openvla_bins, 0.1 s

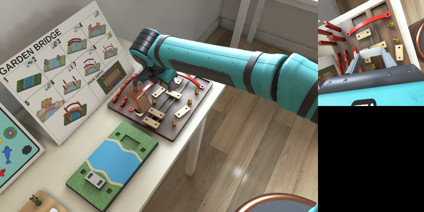R 23 -83 952, 24 34 91, 75 54 -39, 58. Camera 786, -1 -62 -79

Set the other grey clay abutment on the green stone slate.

124 136 122 119 124 138 106
